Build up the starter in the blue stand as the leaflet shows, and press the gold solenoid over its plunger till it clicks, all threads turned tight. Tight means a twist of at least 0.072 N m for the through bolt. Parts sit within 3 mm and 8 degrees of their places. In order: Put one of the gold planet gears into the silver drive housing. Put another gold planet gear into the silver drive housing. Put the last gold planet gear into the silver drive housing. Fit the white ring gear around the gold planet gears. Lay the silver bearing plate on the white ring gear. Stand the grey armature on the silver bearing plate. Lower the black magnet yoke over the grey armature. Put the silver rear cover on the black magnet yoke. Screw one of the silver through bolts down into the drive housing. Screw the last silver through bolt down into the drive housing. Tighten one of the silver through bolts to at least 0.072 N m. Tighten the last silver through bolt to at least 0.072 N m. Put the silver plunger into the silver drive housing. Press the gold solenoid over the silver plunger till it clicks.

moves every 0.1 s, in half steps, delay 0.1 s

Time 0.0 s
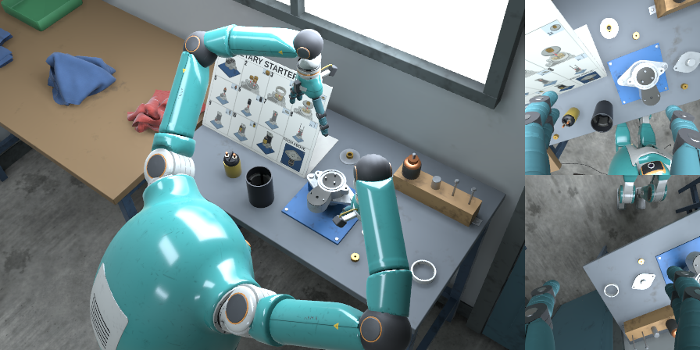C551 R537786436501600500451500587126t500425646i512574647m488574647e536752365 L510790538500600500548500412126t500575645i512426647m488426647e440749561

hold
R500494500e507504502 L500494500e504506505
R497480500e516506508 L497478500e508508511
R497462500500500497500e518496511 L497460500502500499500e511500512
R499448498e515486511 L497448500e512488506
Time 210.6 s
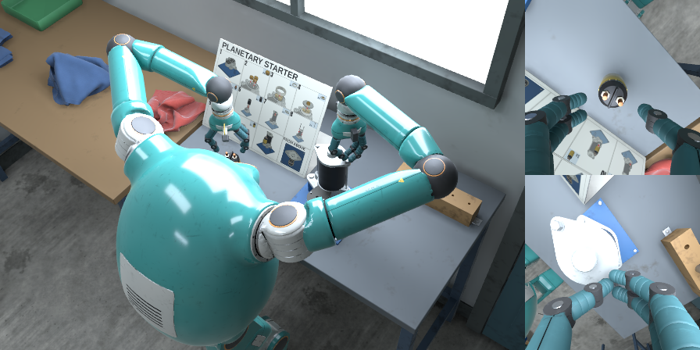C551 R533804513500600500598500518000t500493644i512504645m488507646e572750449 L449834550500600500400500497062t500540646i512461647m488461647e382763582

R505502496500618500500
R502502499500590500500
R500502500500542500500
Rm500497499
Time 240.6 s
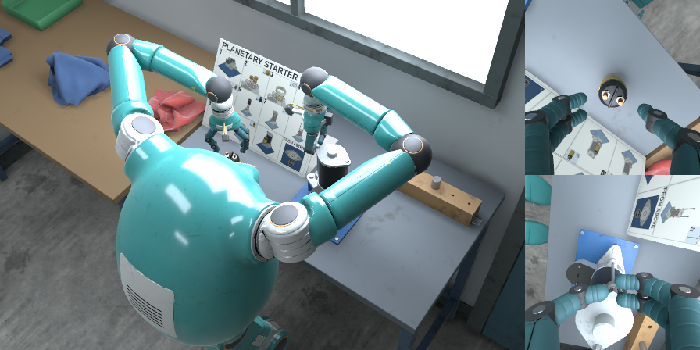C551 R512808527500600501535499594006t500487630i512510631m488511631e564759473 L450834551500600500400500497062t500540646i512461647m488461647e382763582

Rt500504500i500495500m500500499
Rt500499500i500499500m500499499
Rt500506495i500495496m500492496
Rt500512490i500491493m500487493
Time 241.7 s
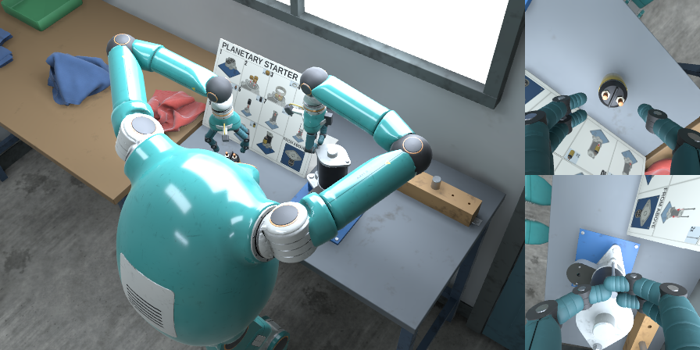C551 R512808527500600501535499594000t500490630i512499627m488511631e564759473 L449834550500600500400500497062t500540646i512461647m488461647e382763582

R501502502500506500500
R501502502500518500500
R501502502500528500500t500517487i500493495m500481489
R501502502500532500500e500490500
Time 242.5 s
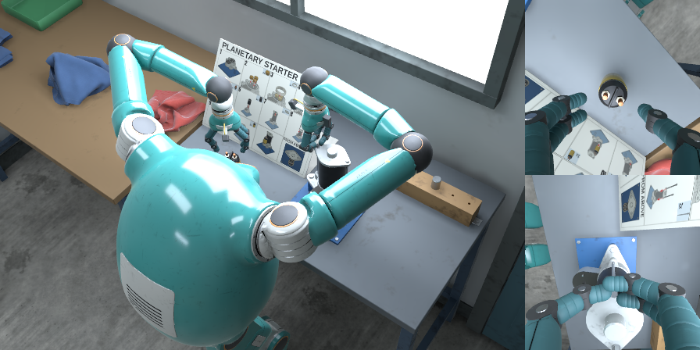C551 R512808527500600501560499580000t500490630i512498627m488512632e564758472 L450834550500600500400500497062t500540646i512461647m488461647e382763582

hold
Rt500520484i500491493m500478486
hold
R498502501500504500500
R500502503500516500500
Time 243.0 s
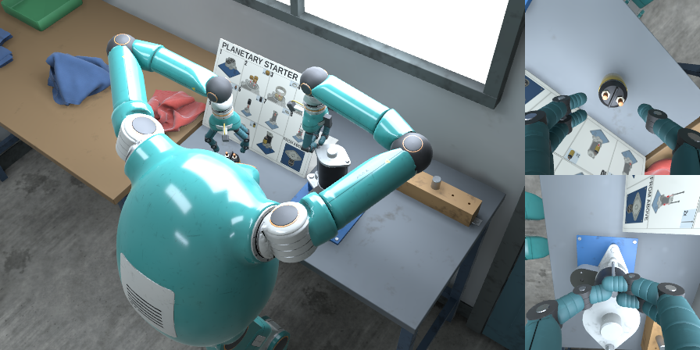C551 R512808527500600501552499586000t500491630i512498627m488511632e564758473 L449834550500600500400500497062t500540646i512461647m488461647e382763582

R500502503498520501500
hold
hold
R500504503500502500500
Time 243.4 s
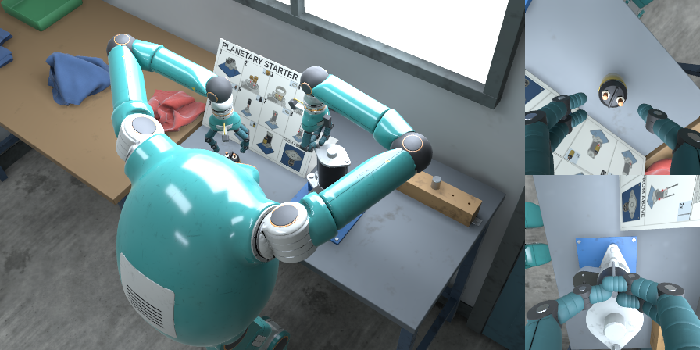C551 R512808527500600500560500580000t500491630i512497627m488512632e564758473 L450834550500600500400500497062t500540646i512461647m488461647e382763582

hold
Ri500491493m500477485
hold
R500504503501504502500
R500502503501510502500
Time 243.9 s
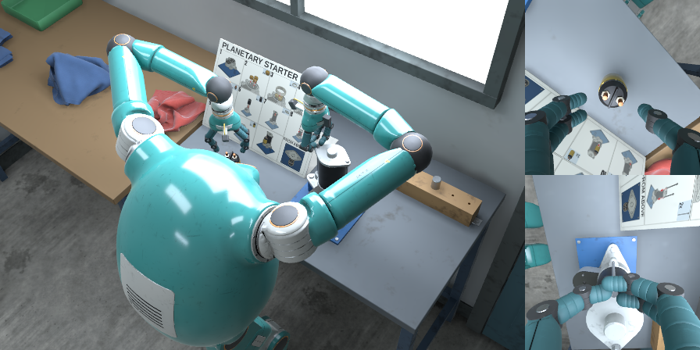C551 R512808527500600500560500580000t500491630i512497627m488511632e564758473 L449834550500600500400500497062t500540646i512461647m488461647e382763582

R500504503500514500500
hold
hold
hold
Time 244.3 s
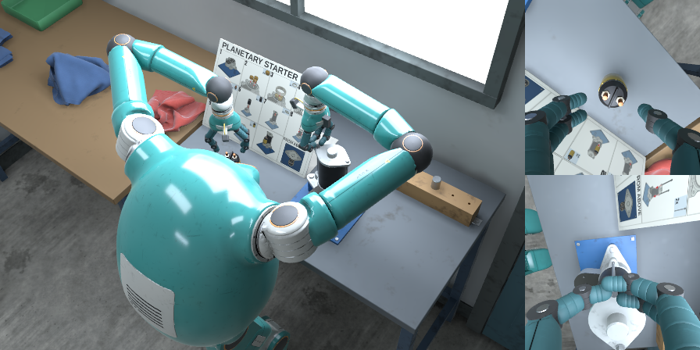C551 R513808527500600501565499576000t500491630i512497627m488512632e564758473 L449834550500600500400500497062t500540646i512461647m488461647e382763582

R500500500500500500500
hold
hold
L500500500
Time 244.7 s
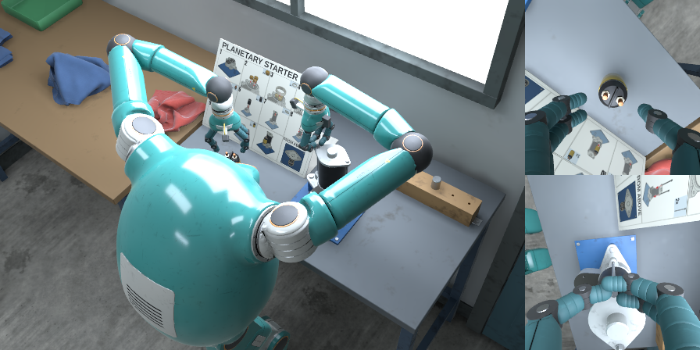C551 R513808527500600501564499576000t500491630i512497627m488512632e564758473 L450834551500600500400500497062t500540646i512461647m488461647e382763582

Rt500515489i500494495m500482490
Rt500505498i500498499m500494498
Rt500499500i500501500m500501500
Rt500497500i500502500m500502500
Rt500496500i500504500m500504500
Rt500495500i500505500m500505500
Rt500492499i500516501m500508499
Rt500494499i500516502m500504499
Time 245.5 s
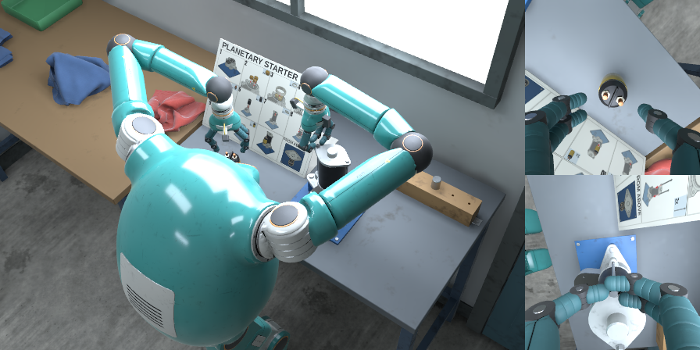C551 R513808527500600501565499576004t500487630i512501628m488515632e564758472 L449834551500600500400500497062t500540646i512461647m488461647e382763582

Ri500513502m500501499
Rt500499500
Ri500503501
hold
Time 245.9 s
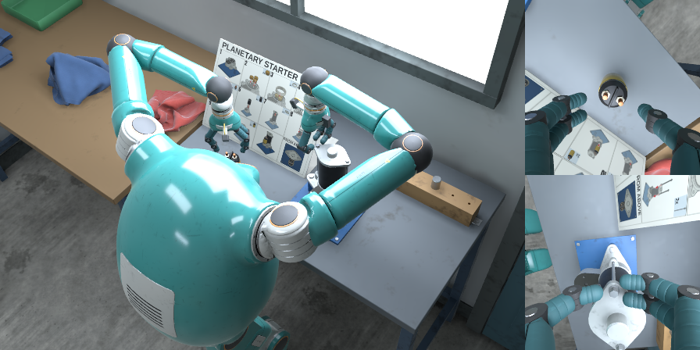C551 R513808527500600501565499576019t500481629i512516630m488518631e564758472 L450834551500600500400500497062t500540646i512461647m488461647e382763582

R500498500
R500488503
R500478503
R500476500498502501500
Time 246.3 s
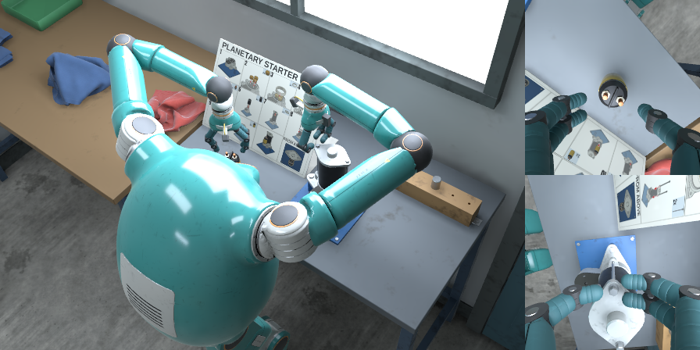C551 R513806527500600501565499576019t500481630i512517630m488518631e564757473 L450834551500600500400500497062t500540646i512461647m488461647e382763582

R502478499498492501500
R502484496500450500500
R503490490500410500500
R508496487501392502500
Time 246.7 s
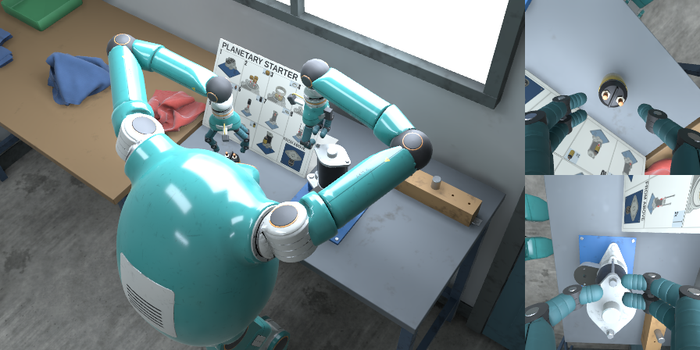C551 R513802527500600500545500589019t500481630i512517630m488518631e563755473 L450834551500600500400500497062t500540646i512461647m488461647e382763582

R515498484501390502500
R522500479502390499500
R525502477502390499500e516510474
R527500476500388500500e518500467
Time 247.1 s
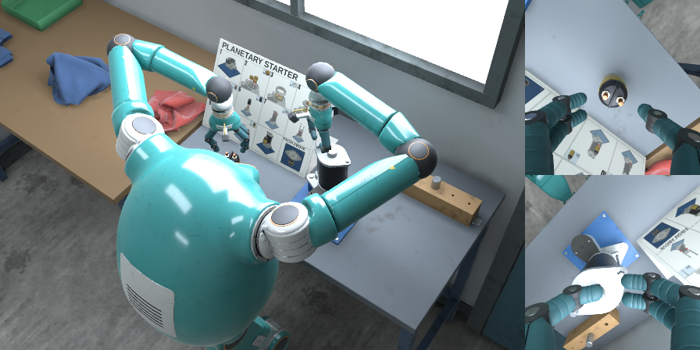C551 R516802523500600501466499594019t500481630i512517630m488518631e566759469 L450834551500600500400500497062t500540646i512461647m488461647e382763582

R531500475500388500500e516488461
R534500475500390500500e518494460
R534500475500390500500e516506464
R534502475500388500500e515516467
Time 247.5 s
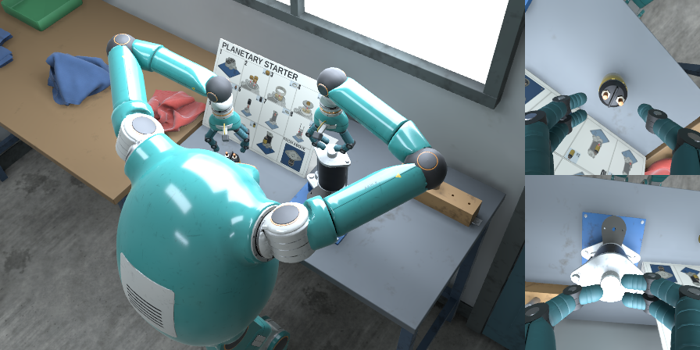C551 R523802517500600501408499539019t500481630i512517630m488518631e570758461 L449834550500600500400500497062t500540646i512461647m488461647e382763582

R535498480500388500500e514510468
R531500482500390500500e510492466
R528500484500390500500e509490469
R523498488502388499500e507500475
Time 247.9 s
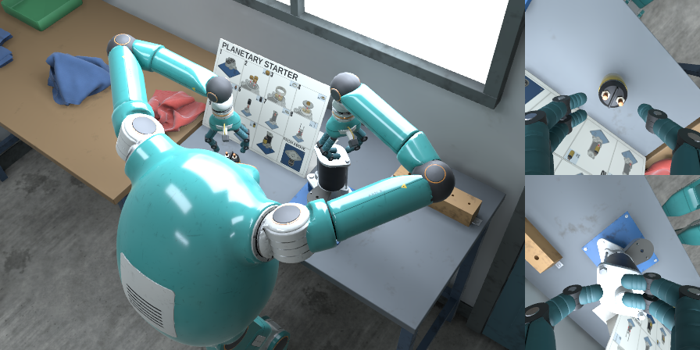C551 R530802513499600501409500459019t500481630i512517630m488518631e573760454 L450834551500600500400500497062t500540646i512461647m488461647e382763582

R521504492500388500500e507514485
R518498497502388499500e503510490
R510504500500400500500e501502494
R503506500500440500500e499490496 L500500500
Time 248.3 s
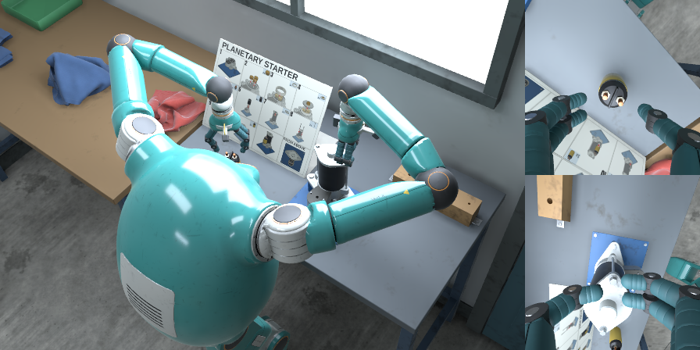C551 R534802511500600501468500405019t500481630i512517630m488518631e574761450 L450834551500600500400500497062t500540646i512461647m488461647e382763582

R500512500500478500500
R500514500
R500512500
hold
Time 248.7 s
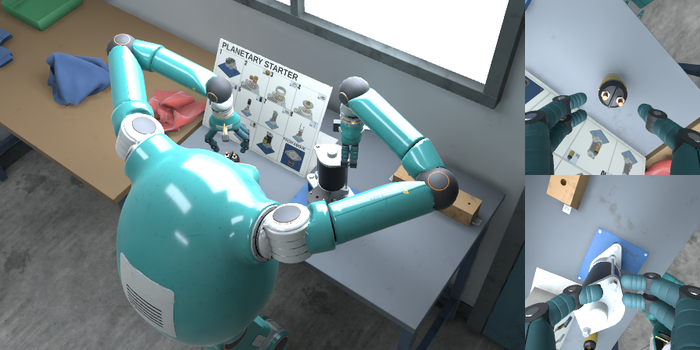C551 R534804511500600500485500401019t500481630i512517630m488518631e574760449 L450834551500600500400500497062t500540646i512461647m488461647e382763582

hold
R500500500
R500506500500494500500
R503510500500486500500
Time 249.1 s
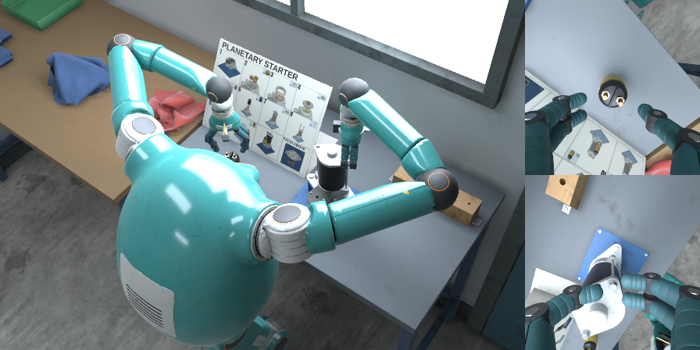C551 R534805511500600500486500401019t500481630i512517630m488518631e574761449 L449834551500600500400500497062t500540646i512461647m488461647e382763582

R503512500500482500500
R500510500500482500500
R498510501e502500499
R500510500
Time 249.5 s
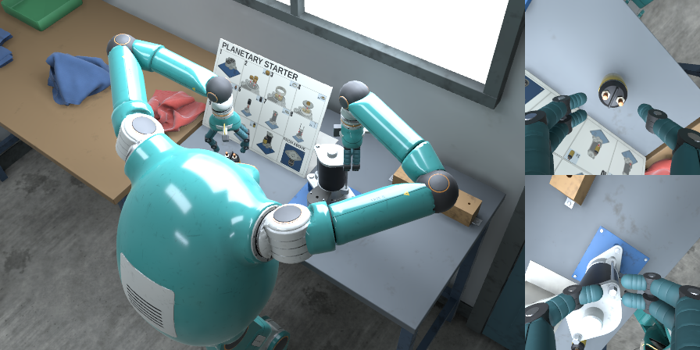C551 R535807511500600500498500400019t500481630i512517630m488518631e574762449 L450834551500600500400500497062t500540646i512461647m488461647e382763582

hold
R500502500
Rt500505500i500496501m500495500
Rt500506500
Ri500495500m500495500
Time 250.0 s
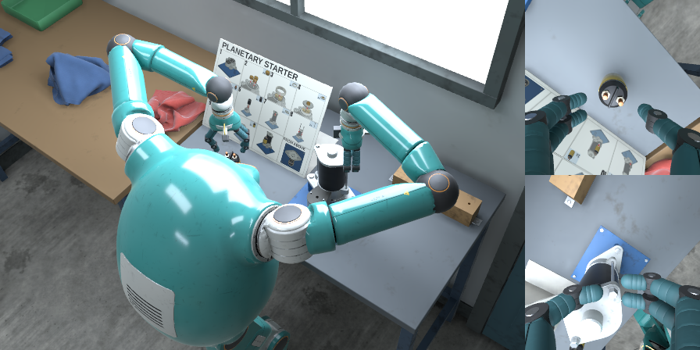C551 R535808512500600500498500400018t500482630i512517630m488517631e574762449 L450834551500600500400500497062t500540646i512461647m488461647e382763582

Rt500504500i500494500m500495500
Rt500503500i500494500m500495500
Rt500503500i500495500m500495500
Rt500504500i500494500m500499500
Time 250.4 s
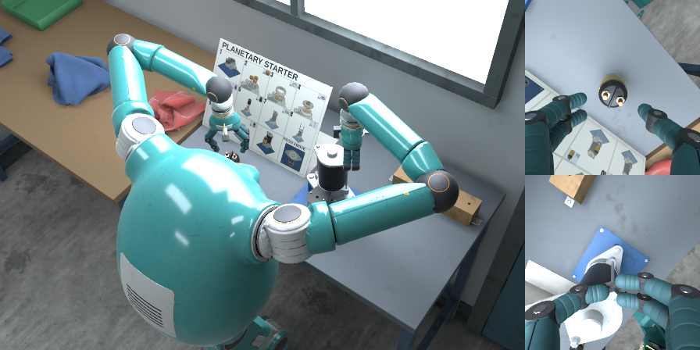C551 R535808512500600500498500400006t500488630i512510631m488511631e574762449 L450834551500600500400500497062t500540646i512461647m488461647e382763582

Rt500502499m500500499
Rt500506495i500495496m500493495
Rt500512490i500492493m500487492
Rt500509493i500495495m500489494
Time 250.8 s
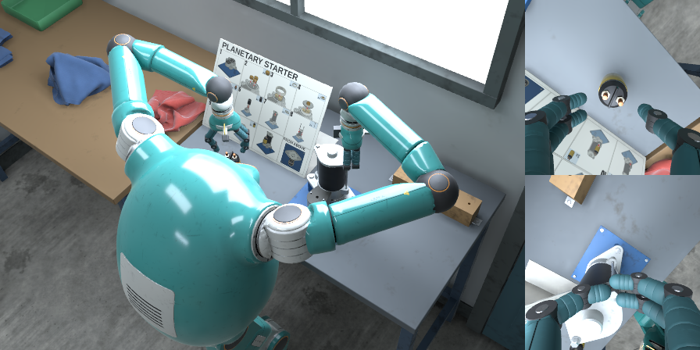C551 R535808512500600500498500400001t500490630i512505630m488511631e574762449 L449834551500600500400500497062t500540646i512461647m488461647e382763582

Rt500509494i500497499
hold
hold
Rm500488495
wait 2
R502500499500512500500
R500502497500526500500
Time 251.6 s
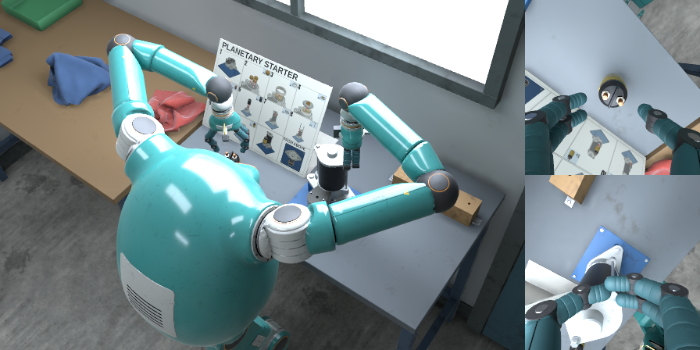C551 R535808512500600500497500400000t500490630i512500627m488511632e574762449 L450834551500600500400500497062t500540646i512461647m488461647e382763582

R500502497500532500500
R500502497500532500500t500511493i500497499m500487493
R500502497500532500500t500513491i500495498m500485492
R500502497500532500500t500515489i500494496m500483490
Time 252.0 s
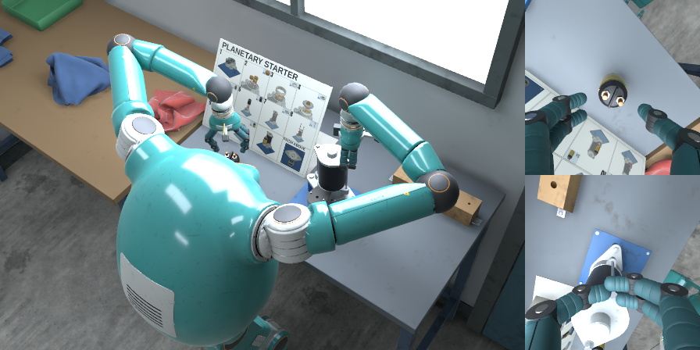C551 R535808511500600500474500403000t500490630i512500627m488511632e574762448 L449834551500600500400500497062t500540646i512461647m488461647e382763582

R500502497500532500500t500517488i500493495m500482489
R500502497500532500500t500518486i500492494m500480488
R500502497500532500500t500520484i500491493m500478486
R499502498500532500500
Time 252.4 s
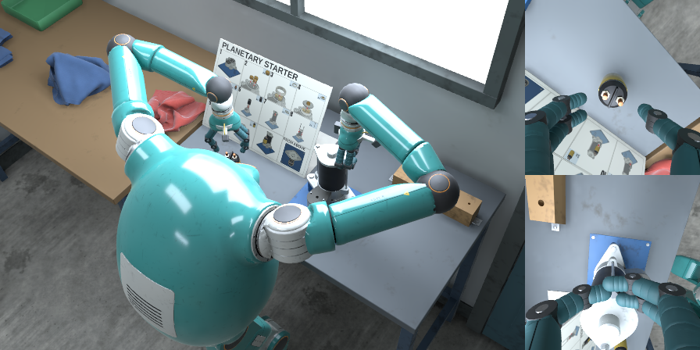C551 R534808511500600501452500412000t500490630i512498627m488511632e574762448 L449834551500600500400500497062t500540646i512461647m488461647e382763582

R499502498499532498500
R499502498500530500500t500520484i500491493m500477486
R498502497500530500500e499490496
R498502497500532500500
